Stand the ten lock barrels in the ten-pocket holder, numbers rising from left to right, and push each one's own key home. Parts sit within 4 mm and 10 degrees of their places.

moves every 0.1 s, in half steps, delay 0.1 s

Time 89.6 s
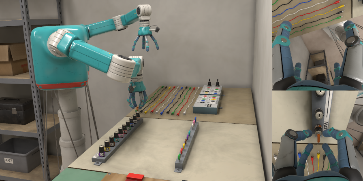C514 R497605596500600500455500589035t500476623i524500623m500524623r476500623e482548525 L512544676500600500513500401126t500573623i573500623m500427623r427500623e474505735

R577480436t500504500i496500500m500495500r505500500
R595498420t500503499i496500499m500495499r504500499
R601506418t500509496i486500494m500486494r514500494
R601510418t500503499i496500498m500496498r504500498
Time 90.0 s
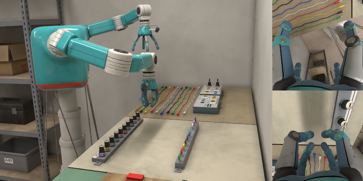C514 R514602583500600500455500589024t500481622i519500622m500518623r481500622e480541520 L512544676500600500513500401126t500573623i573500623m500427623r427500623e474505735

R601510418t500506498i491500496m500491496r509500496
R601510418t500498502i502500502m500502502r498500502
R601510418t500496502i506500503m500506503r494500503
R601510418500502497500i507500504
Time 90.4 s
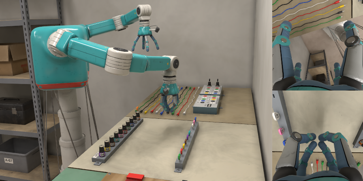C514 R536605565499600500455500589014t500485622i513500620m500512620r488500620e480540519 L512544676500600500513500401126t500573623i573500623m500427623r427500623e474505735

R595510423m500505502r495500502
R572516440i502500501
R547520462
R522514483
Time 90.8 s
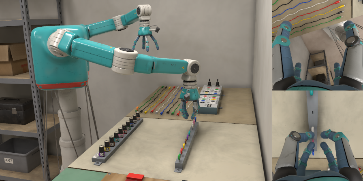C514 R554609551499600501456499590023t500481623i518500623m500518623r482500623e485541528 L512544676500600500513500401126t500573623i573500623m500427623r427500623e474505735

R506502495
hold
hold
R496512501
